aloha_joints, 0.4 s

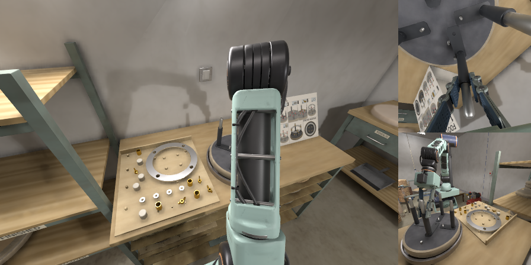R joints 16 31 -17 87 3 38 13, 596 -343 229, 33 -32 -89, 70 71 1, 25. Torso joints 350. Base. Camera 2 108 680, 75 -25 -61, -31 -95 0
[0.279, 0.533, -0.304, 1.510, 0.058, 0.655, 0.235, 0.18, 0.350, 0.000, 0.000, 0.000]

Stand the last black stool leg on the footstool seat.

[0.307, 0.548, -0.294, 1.486, 0.069, 0.662, 0.211, 0.00, 0.350, 0.000, 0.000, 0.000]
